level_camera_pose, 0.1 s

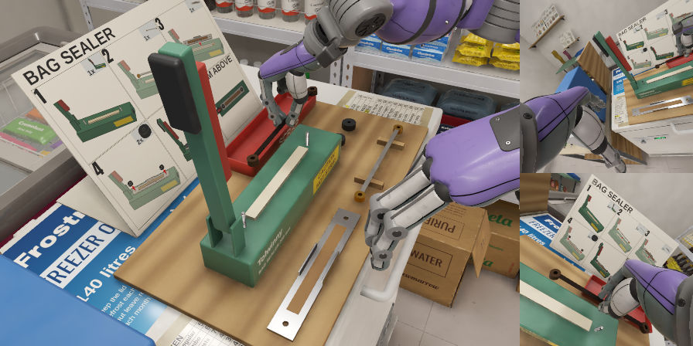R 15 421 620, 0 100 -1, -86 1 51, 3, tips 15 36 124, 24 54 126, 7 55 126, -10 43 56. L 139 283 239, 0 100 0, 99 0 -13, 96, tips 15 12 123, 21 -106 124, 4 -106 125, -13 -107 122. Camera 556, -4 66 75, 100 6 0
R504605405500600499414501551003t500500500i500500500m500500500r500500500 L535571310500600500599500487096t500500500i500500500m500500500r500500500

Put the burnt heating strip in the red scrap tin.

R502605418500600500414500551000t501515495i498492497m499493497
